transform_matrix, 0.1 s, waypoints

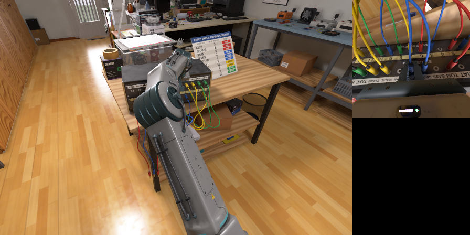R 786 -5 876, 53 4 -85, -7 100 0, 13. Base. Head -11 39. Camera 7 134 1316, 76 -15 -63, -19 -98 0
matrix: -0.846 -0.073 0.529 0.786 -0.062 0.997 0.040 -0.005 -0.530 0.001 -0.848 0.876; gripper: 0.013
base: 0.000 0.000 0.000
head: -0.190 0.680

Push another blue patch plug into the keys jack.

matrix: -0.842 -0.075 0.534 0.790 -0.060 0.997 0.046 -0.004 -0.536 0.007 -0.844 0.876; gripper: 0.000
base: 0.000 0.000 0.001
head: -0.205 0.687
